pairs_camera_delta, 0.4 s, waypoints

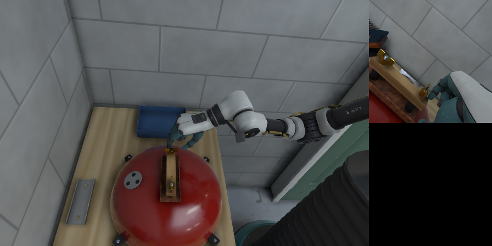R -23 72 748, -47 66 59, -85 -16 -50, 25, tips 15 18 124, 15 72 125, 6 44 74, -10 40 66, -22 39 59. Base. Camera 808, 11 -66 -74

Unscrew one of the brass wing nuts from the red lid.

position x=-3 y=+24 z=-22 rotation rx=+0.2 ry=+0.0 rz=+0.0 grip=+2 thumb thumb_x=+0 thumb_y=+0 thumb_z=+0 index index_x=+0 index_y=+3 index_z=+0 middle middle_x=+0 middle_y=+0 middle_z=+0 ring ring_x=+0 ring_y=+0 ring_z=+0 little little_x=+0 little_y=+0 little_z=+0
